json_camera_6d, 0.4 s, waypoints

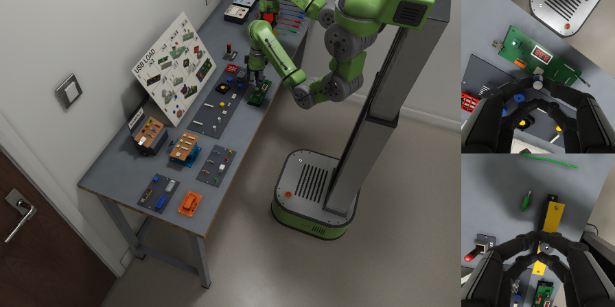R 177 -605 1675, 1 58 81, 99 13 -10, 0, tips 18 -7 146, 18 6 146, -18 5 146, -18 -8 146. L 101 -322 1543, -4 59 81, 14 80 -58, 9, tips 18 12 146, 18 -13 146, -18 -4 146, -18 5 145. Base. Camera 1997, -1 -58 -81
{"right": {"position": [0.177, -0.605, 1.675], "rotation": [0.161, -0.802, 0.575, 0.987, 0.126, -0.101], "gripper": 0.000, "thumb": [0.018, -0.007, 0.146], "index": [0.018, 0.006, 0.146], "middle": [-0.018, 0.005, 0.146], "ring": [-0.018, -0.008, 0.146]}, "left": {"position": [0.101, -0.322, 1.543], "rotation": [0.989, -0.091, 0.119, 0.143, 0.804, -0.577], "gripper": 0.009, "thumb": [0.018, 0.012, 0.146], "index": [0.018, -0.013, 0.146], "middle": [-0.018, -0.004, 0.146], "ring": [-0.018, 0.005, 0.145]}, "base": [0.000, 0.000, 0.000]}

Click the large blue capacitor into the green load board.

{"right": {"position": [0.177, -0.605, 1.675], "rotation": [0.161, -0.802, 0.575, 0.987, 0.126, -0.101], "gripper": 0.000, "thumb": [0.018, -0.004, 0.145], "index": [0.018, 0.002, 0.144], "middle": [-0.018, 0.002, 0.144], "ring": [-0.018, -0.004, 0.144]}, "left": {"position": [0.101, -0.319, 1.545], "rotation": [0.990, -0.091, 0.112, 0.139, 0.807, -0.574], "gripper": 0.000, "thumb": [0.018, -0.014, 0.130], "index": [0.018, 0.025, 0.122], "middle": [-0.018, 0.033, 0.118], "ring": [-0.018, -0.030, 0.119]}, "base": [0.000, 0.000, 0.000]}
